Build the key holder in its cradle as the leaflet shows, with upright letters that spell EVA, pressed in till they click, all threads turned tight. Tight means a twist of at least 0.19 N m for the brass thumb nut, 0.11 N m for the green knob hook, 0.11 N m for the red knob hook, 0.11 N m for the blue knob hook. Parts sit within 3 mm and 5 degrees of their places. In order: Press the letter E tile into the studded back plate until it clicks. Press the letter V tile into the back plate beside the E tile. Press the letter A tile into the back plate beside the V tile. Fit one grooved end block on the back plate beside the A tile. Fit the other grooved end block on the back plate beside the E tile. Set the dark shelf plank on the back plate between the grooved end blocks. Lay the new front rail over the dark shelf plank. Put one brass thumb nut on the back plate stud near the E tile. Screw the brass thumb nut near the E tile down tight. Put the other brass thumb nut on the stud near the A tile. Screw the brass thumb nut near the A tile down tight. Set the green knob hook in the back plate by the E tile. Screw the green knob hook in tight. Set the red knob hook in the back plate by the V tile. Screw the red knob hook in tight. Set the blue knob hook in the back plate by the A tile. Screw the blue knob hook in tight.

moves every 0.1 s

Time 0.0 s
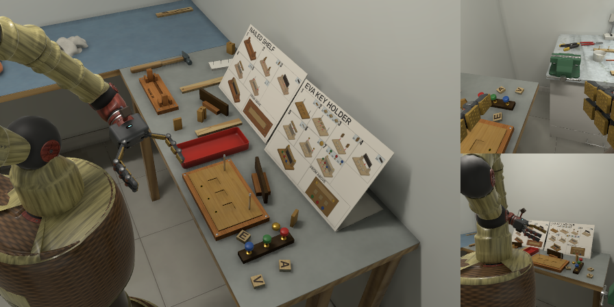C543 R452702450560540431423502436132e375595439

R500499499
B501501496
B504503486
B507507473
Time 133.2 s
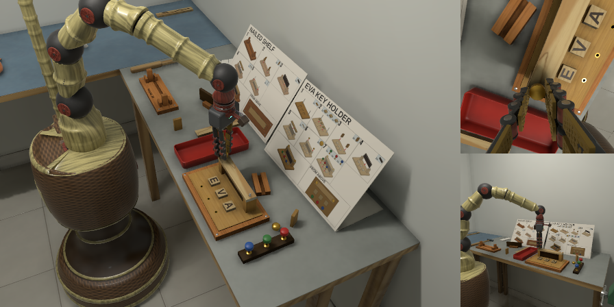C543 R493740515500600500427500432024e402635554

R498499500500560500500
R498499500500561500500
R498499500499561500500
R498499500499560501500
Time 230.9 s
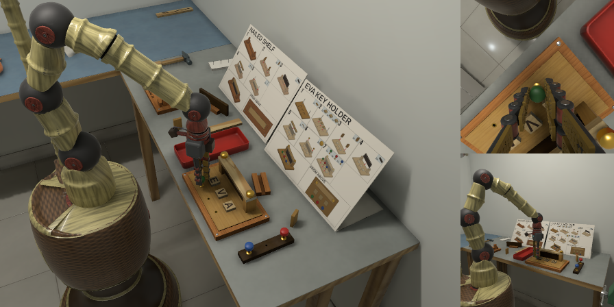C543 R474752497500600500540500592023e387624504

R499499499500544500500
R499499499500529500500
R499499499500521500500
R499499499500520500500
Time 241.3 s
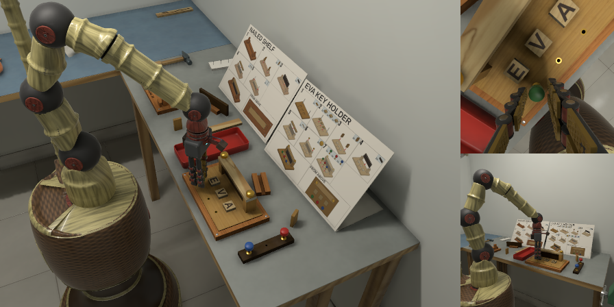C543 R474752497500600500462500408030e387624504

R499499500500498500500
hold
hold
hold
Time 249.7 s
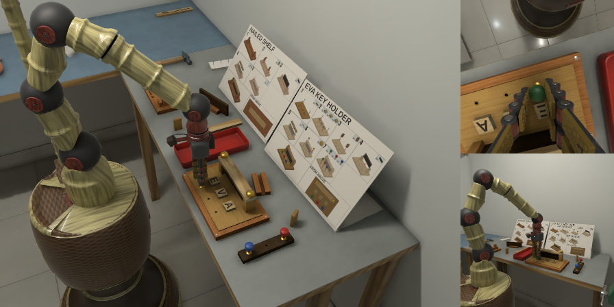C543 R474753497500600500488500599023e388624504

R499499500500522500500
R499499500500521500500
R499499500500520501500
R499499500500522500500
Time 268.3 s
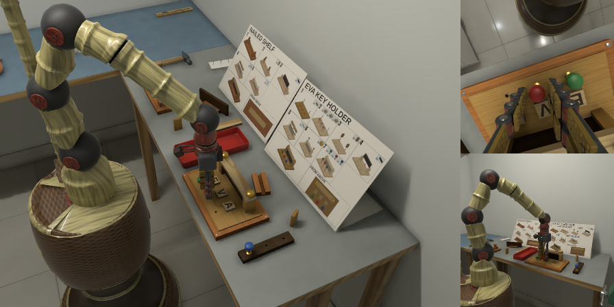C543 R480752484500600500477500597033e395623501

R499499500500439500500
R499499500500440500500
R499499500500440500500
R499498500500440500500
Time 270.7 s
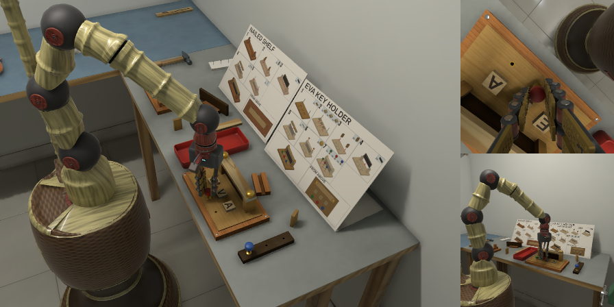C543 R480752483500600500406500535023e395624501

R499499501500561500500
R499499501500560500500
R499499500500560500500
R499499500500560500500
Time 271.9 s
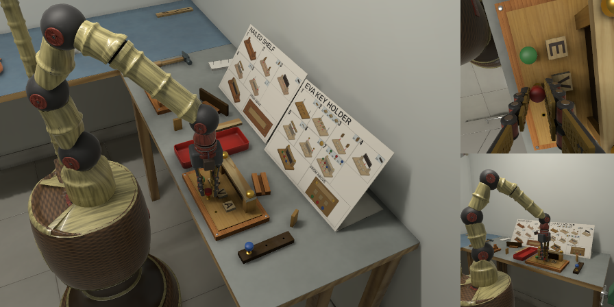C543 R480752484500600501598500520023e395624501

R499499500500522500500
R499499500500520500500
R499499500500520500500
R499499500500522500500
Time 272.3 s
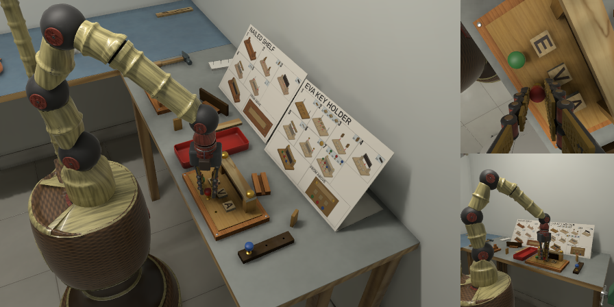C543 R480753484500600501599500490023e395623501

R499499500500536500500
R499499500500551501500
R499499500500559501500
R499499500500560501510
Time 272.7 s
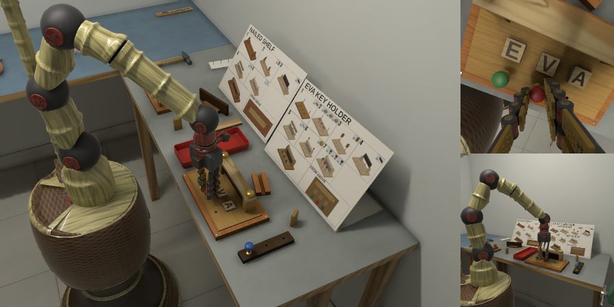C543 R480753484500600500567500426023e395623501

R499499500500560500500
R499499500500552500500
R499499500500512500500
R499499500500468500500
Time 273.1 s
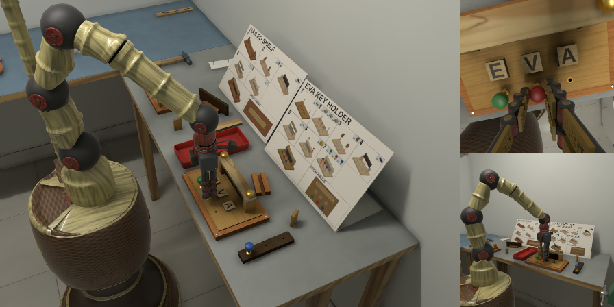C543 R480753484501600500532500405027e395623502

R499498500500445500500
R499498500500440500500
R499498500500439500500
R499499500500439500500
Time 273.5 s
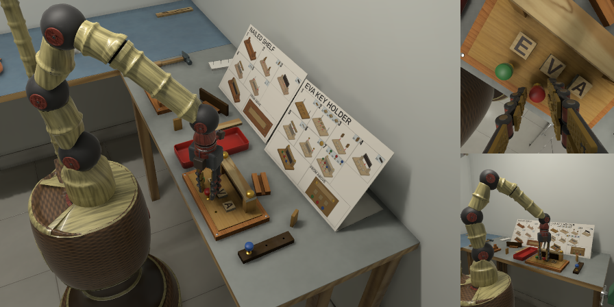C543 R480753484500600500593500463033e395624502

R499498499500440500500
R499498499500440500500
R499498500500440500500
R499499500500440500500
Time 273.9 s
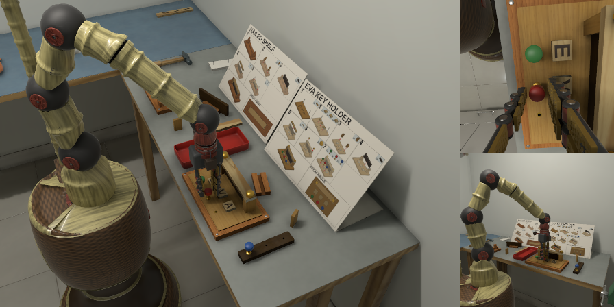C543 R480752483500600500588500547033e395624501

R499499500500439500500
R499499500500439500500
R499499500500440500500
R498498500500440500500
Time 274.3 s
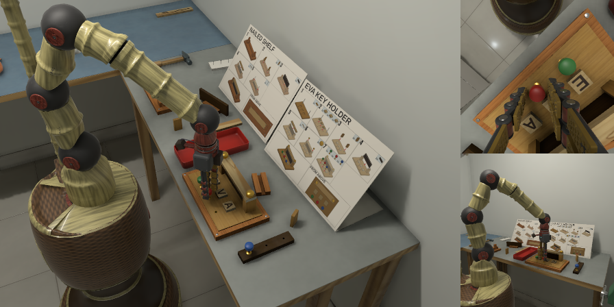C543 R480753483500600500520500598033e395624501

R499498500500440500500
R499498500500440500500
R499499500500440500500
R499499500500439500500
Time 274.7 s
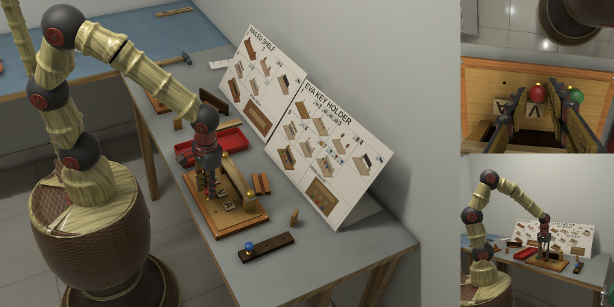C543 R480753483500600500438500578033e395624501

R499499500500439500500
R499498500500440500500
R499498500500440500500
R499498500501440500500
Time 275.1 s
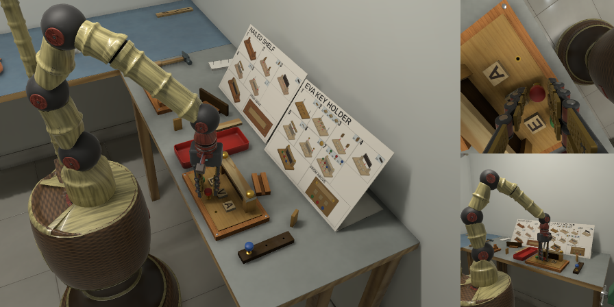C543 R480752483500600499400500502033e395624502

R499499500501440500500
R499499500500440499467
R499499500500439499500
R498498500500443500500
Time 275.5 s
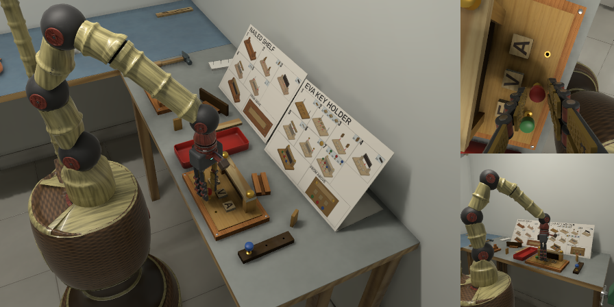C543 R480753483500600500434500425033e395624502

R499498500500464500500
hold
R499499500500498500500
hold
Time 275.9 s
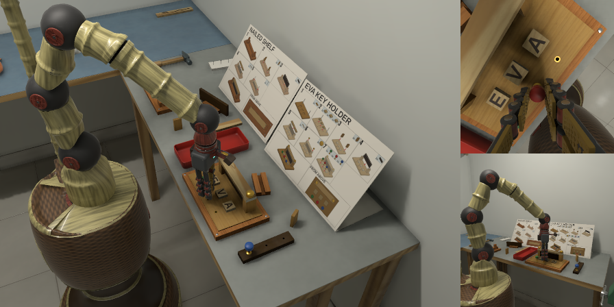C543 R480753483500600500452500412023e395624501

hold
hold
hold
hold
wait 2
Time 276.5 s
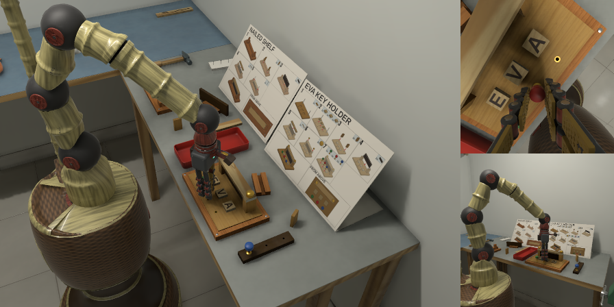C543 R480753483500600500452500412023e395624501

R499500499500524500500
R499500499500549500500
R499500499500560500500
R499500500500560500500
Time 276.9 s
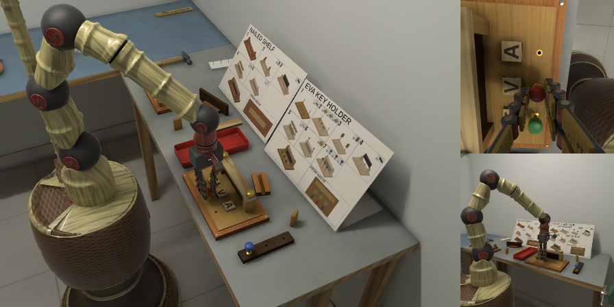C543 R480753483500600500408500460023e395624501

R499500500500561500500
R499500500500561500500
R499500500500561500500
R499500500500561500500
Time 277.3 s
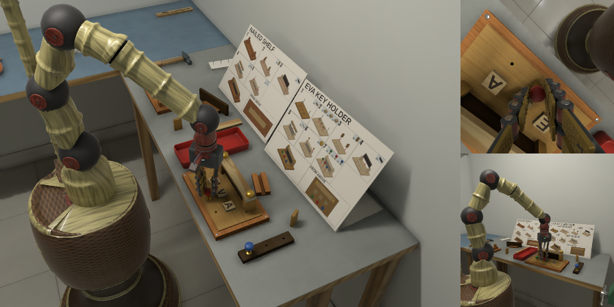C543 R480753483500600500411500545023e395624501

R499500500500561500500
R499500500500561500500
R499500500500561500500
R499500500500561500500
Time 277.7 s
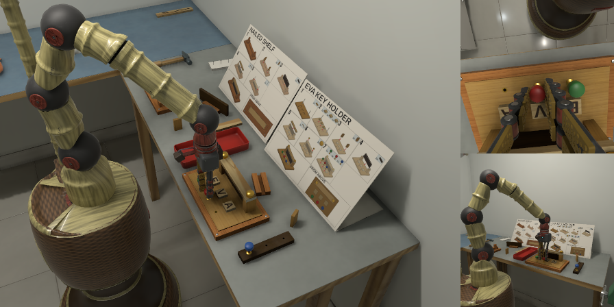C543 R480753483500600500477500597023e395624501

R499500500500561501500
R499500500500561501500
R499500500500561500500
R499500500499561500500
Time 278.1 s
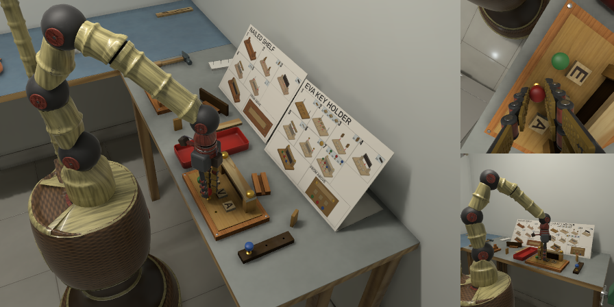C543 R480753483500600501560500580023e395624501

R499500500499561500500
R499500500500561500500
R499500499500561500500
R499500499500561500500
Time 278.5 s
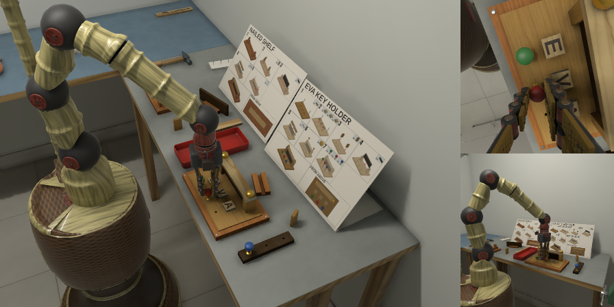C543 R480753483500600501599500516023e395624501

R499500499500561500500
R499500499500561501500
R499500499500561501500
R499500499500561501510
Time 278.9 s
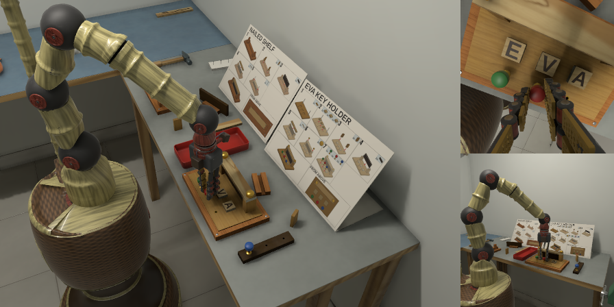C543 R480753483501600500568500426023e395624501

R499500499500561501500
R499500499500553501500
R499499500500512500500
R499498500500467500500
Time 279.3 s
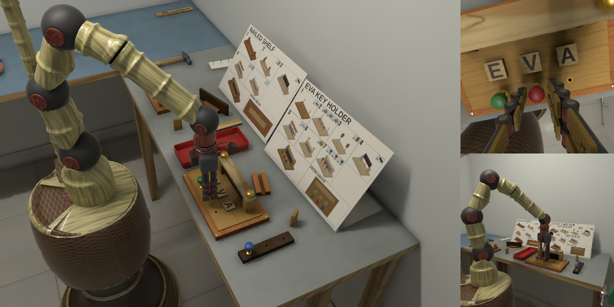C543 R480753483500600500532500405033e395624501

R499498500500444500500
R499498500500440500500
R499498500500440499500
R499498500500439499500
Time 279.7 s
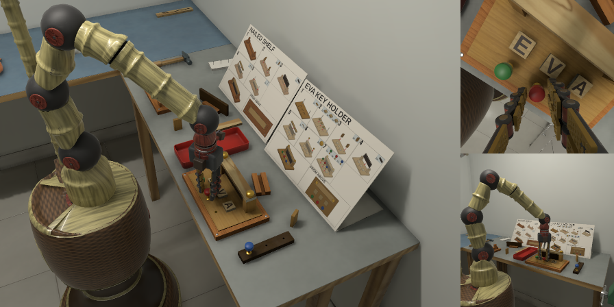C543 R480753483500600500593500463033e395624501

R499499500500439500500
R499499500500440500500
R499499500500440500500
R499498500500440500500
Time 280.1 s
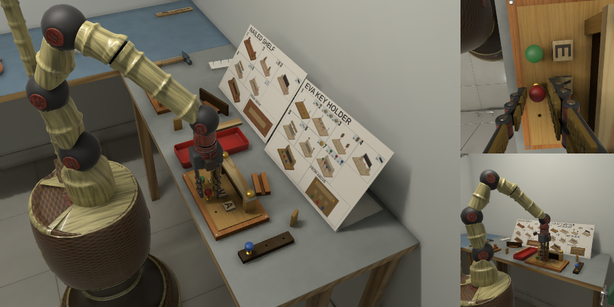C543 R480753483500600500588500547033e395624501

R499498500500440500500
R499498500500439500500
R499499500500439500500
R499499500500440500500
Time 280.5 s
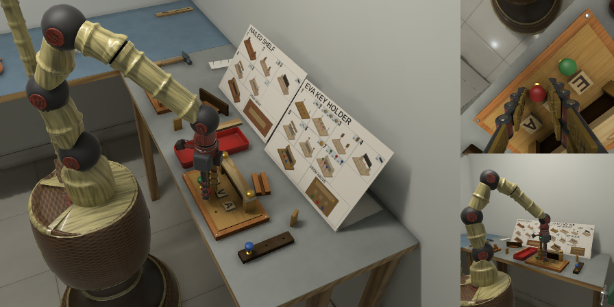C543 R480753483500600500520500598033e395624501

R499499500500440500500
R499498500500440500500
R499498500500440500500
R499499500500440500500
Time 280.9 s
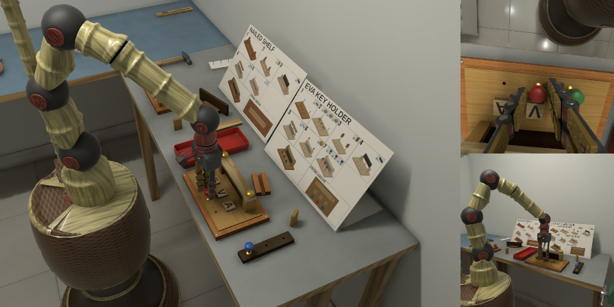C543 R480753483500600500438500578033e395624501

R499499500500439500500
R499499500500439500500
R499498500500440500500
R499498500501440500500
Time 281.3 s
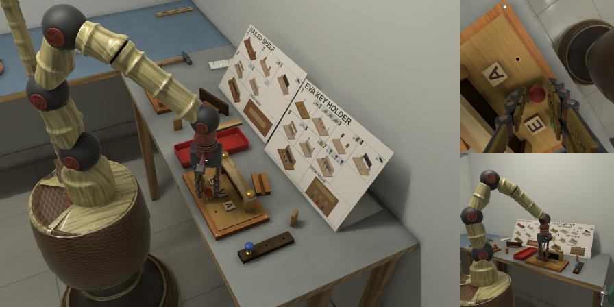C543 R480753483500600499400500502033e396624501

R499498500501440500500
R499499500500440499467
R499499500500440499500
R498499500500443500500
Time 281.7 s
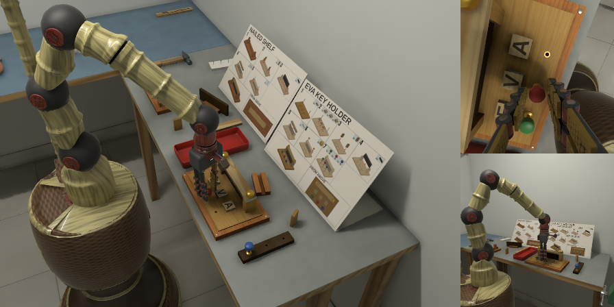C543 R480753483500600500434500425033e395624501

R499498500500464500500
R499498500500486500500
hold
hold
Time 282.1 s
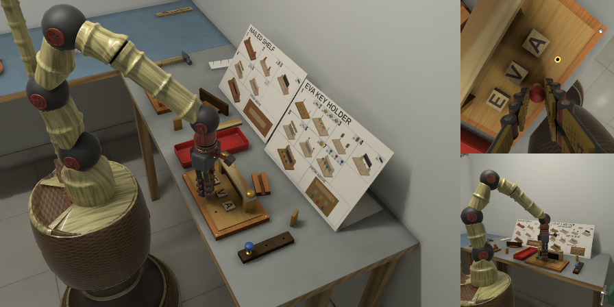C543 R480753483500600500452500412023e395624501

hold
hold
R499498500500524500500
R499499500500549500500
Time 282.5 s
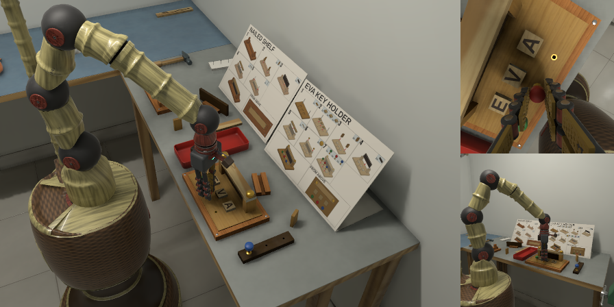C543 R480753483500600500433500425023e395624501

R499499500500560500500
R499499500500560500500
R499499500500560500500
R499499500500560500500
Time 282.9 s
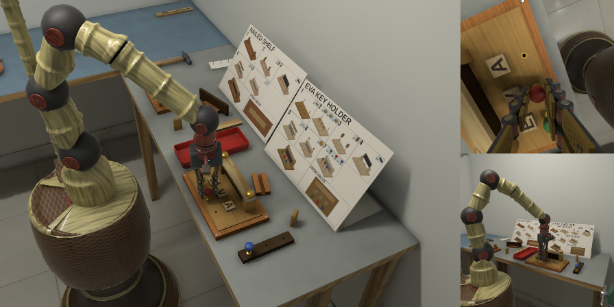C543 R480753483500600500400500503023e395624501

R499499500500560500500
R499499500500561500500
R499499500500561501500
R499499500500560501500
